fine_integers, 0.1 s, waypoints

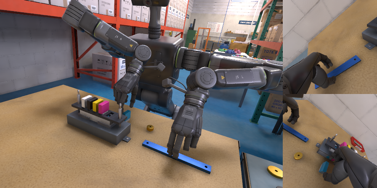R 389 52 866, 0 0 -100, 100 -10 0, 30, tips 15 16 124, 15 78 125, 7 43 74, -10 40 66, -21 39 59. L 478 283 835, 0 0 -100, -100 2 0, 33, tips 15 -23 124, 23 -71 125, 6 -71 125, -10 -40 66, -22 -39 60. Base. Camera 884 333 1161, -84 -38 -38, -44 89 9
38877,5244,86584,23280,21090,64,2984,1491,1586,12391,1457,7833,12504,661,4308,7406,-986,4032,6594,-2120,3941,5923,47837,28338,83549,-22019,22384,-16,3321,1480,-2270,12438,2343,-7092,12519,642,-7090,12498,-1005,-4027,6600,-2156,-3914,5955,0,0,0

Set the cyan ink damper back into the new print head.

38858,5245,85780,23285,21094,51,2912,1502,1571,12392,1449,7854,12505,662,4310,7418,-995,3998,6612,-2089,3946,5935,47856,28384,83472,-21998,22295,7,3247,1464,-2325,12465,2348,-7110,12523,615,-7135,12552,-1006,-4028,6605,-2135,-3917,5963,39,26,3
